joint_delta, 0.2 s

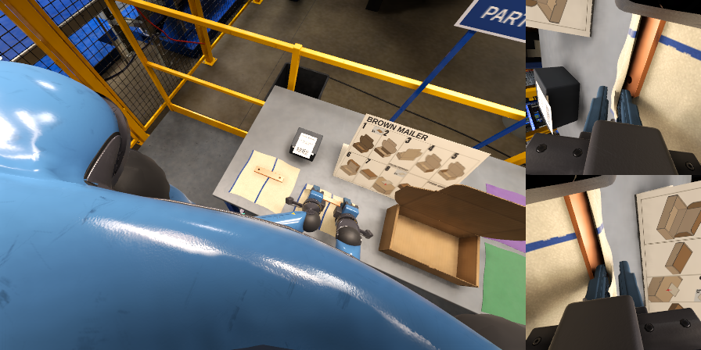R joints -6 -24 101 -9 -28 -79, 438 -194 33, 76 1 -65, 65 0 76, 17. L joints -56 -1 81 -49 -58 -15, 439 -60 33, 77 1 -64, -64 0 -77, 17. Torso joints 746. Base. Camera 82 25 868, 36 17 -92, 42 -91 0

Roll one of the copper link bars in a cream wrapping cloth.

R504491507508500492501 L493496510513488494501 B500500500
